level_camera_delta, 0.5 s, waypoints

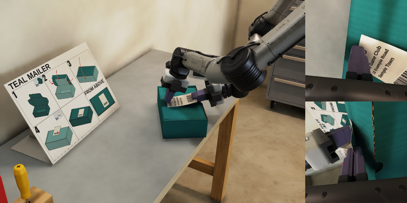R 170 678 1196, -96 26 -7, 26 97 2, 0. L 65 680 1191, -33 95 -2, 94 33 6, 0. Base. Camera 778, 0 50 86, 100 -1 0

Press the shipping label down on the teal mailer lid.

R500500500500500500514 L501506500500500500500 B501500500
